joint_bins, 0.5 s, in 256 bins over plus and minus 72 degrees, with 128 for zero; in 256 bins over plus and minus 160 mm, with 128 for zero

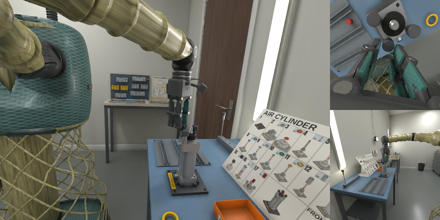R joints 121 70 59 122 98 84 95, 601 -366 220, 0 0 -100, -73 -69 0, 26. Torso joints 712. Base. Camera 471 -862 376, 16 96 -22, 99 -15 6

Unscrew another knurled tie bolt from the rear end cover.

129 124 127 124 129 127 226 59 126 128 128 128
